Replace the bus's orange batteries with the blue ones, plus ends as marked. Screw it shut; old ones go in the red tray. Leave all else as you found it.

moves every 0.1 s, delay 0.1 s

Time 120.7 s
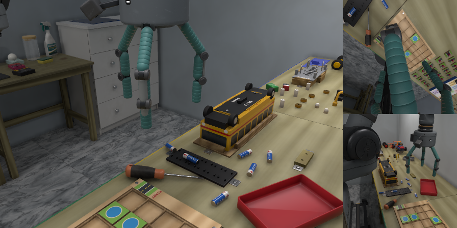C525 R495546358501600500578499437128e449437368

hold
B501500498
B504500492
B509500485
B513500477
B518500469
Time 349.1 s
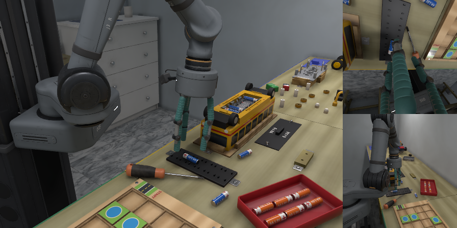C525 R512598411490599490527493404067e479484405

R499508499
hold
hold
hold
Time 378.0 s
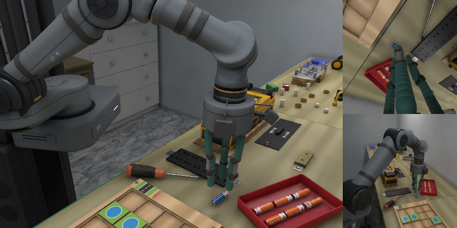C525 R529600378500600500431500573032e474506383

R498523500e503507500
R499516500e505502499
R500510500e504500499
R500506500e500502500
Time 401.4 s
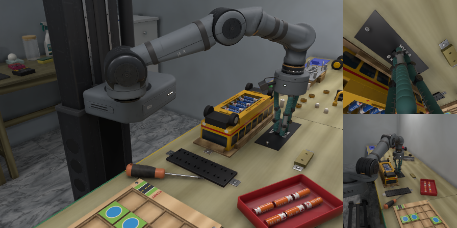C525 R593610457500600500578500437020e536525444

hold
hold
hold
hold
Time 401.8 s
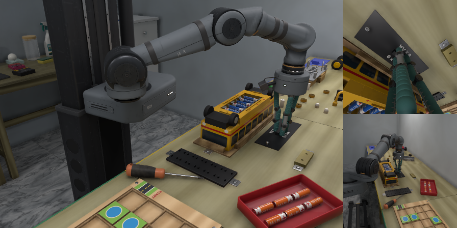C525 R593610457500600500578500437019e536525444

R500499500
R500498500
R500495500
R500492500
R500485500
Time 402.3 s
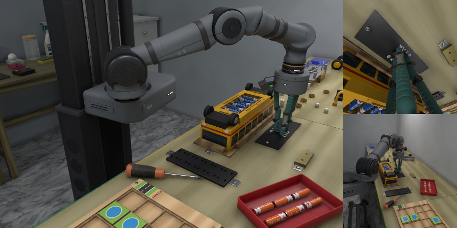C525 R593608457500600500578500437019e536524444

R500477500
R500469500
R500463500
R498458501
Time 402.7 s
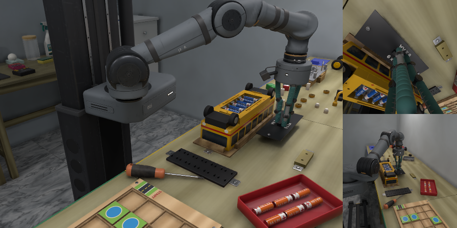C525 R593599457500600500578500437019e536519444

R494457503e495481501
R487459504e489481500
R481462506
R474468507
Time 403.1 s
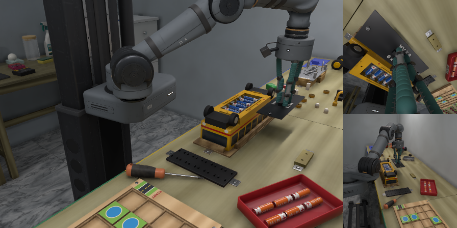C525 R590581458501600500578499437019e533510444

R469474509
R463481511
R461489511
R462499511
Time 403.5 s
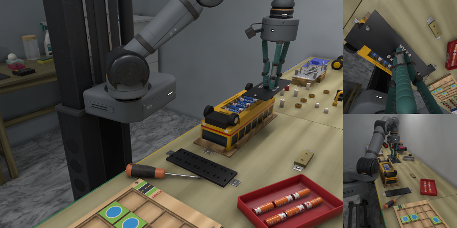C525 R575569462501600500578499437019e517499445

R467508510
R475515507
R484518505
R493516502
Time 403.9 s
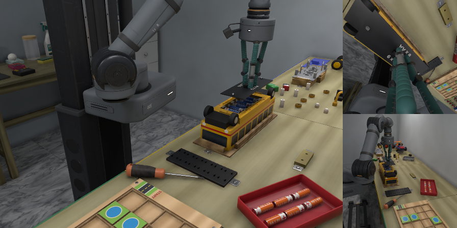C525 R563572466501600499578499437019e508497446

R498511501
R499505500
R500501500
R500500500
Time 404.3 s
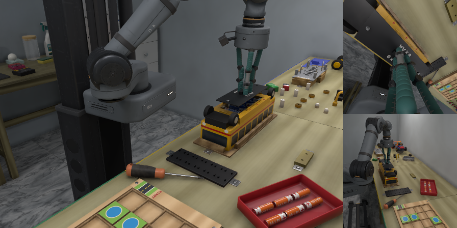C525 R561577466500600500578500437019e506498446

hold
hold
R500502500
R500505500e500506501
R500510500
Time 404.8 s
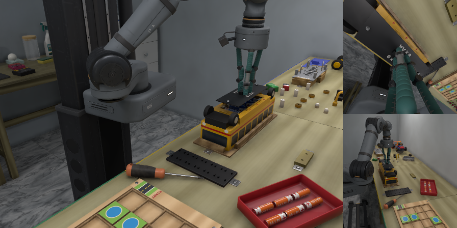C525 R561578466500600500578500437019e506498447

R500512500
R499512500
R500510500
R500506500
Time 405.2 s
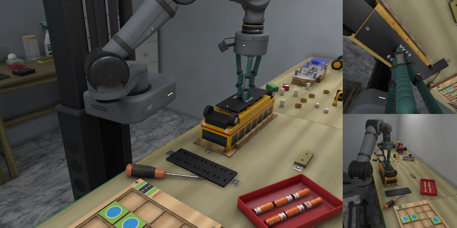C525 R561582466500600500578500437019e507501447

R500504500
R499503500
R500503500
R500502500e502496499
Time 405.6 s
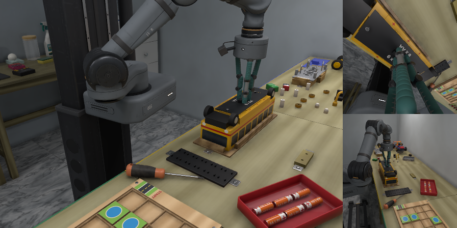C525 R561585466500600500578500437019e507501447

R500502500500500500512
hold
hold
hold
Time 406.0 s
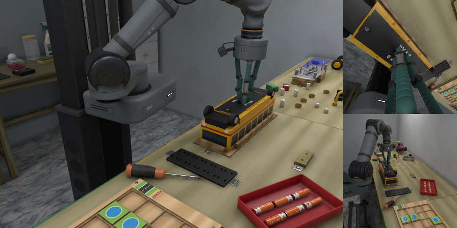C525 R561585466500600500578500437026e507500447

hold
hold
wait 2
R500499500
R500496500
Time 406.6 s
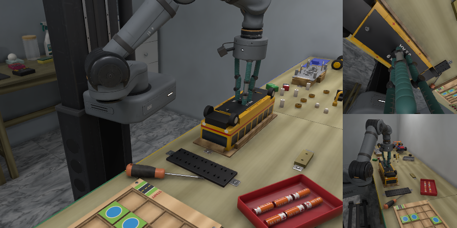C525 R561585466500600500578500437031e507500447

R501489500
R501483500
R500479500
R500479500
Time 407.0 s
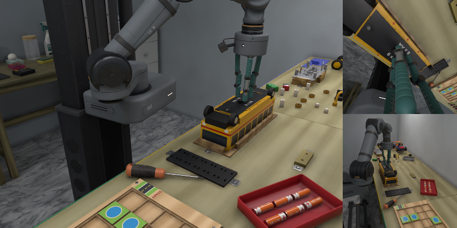C525 R561581466500600500578500437031e507498447

R500483500
R500489500
hold
R500498500
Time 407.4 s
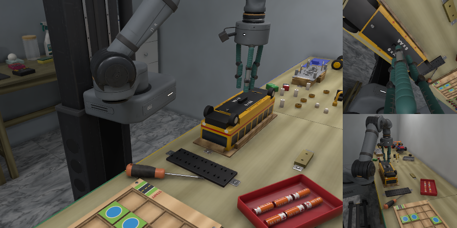C525 R561573466500600500578500437031e506496446

hold
hold
hold
R500501500
Re501499501
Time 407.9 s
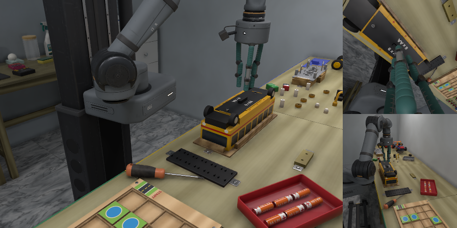C525 R561573466500600500578500437031e506496446

Re501497501
Re501494501
Re501492501
Re501491502
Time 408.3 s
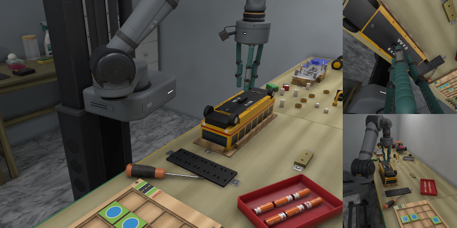C525 R561573466500600500578500437031e507493446

Re501490502
R500501500e501489502
Re501489502
Re501489502
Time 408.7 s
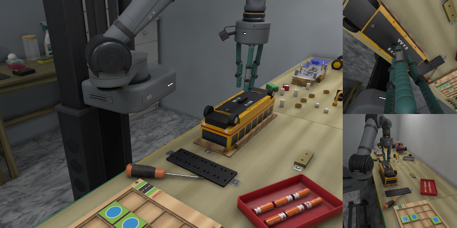C525 R561574466500600500578500437031e507489447

Re502488502
Re502488502
Re502488502
Re502488502
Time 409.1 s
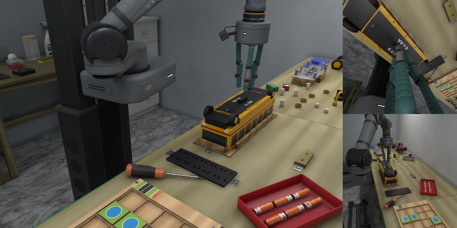C525 R561574466500600500578500437031e508484448

Re502488502
R499500500e503489502
Re502490502
Re503490502
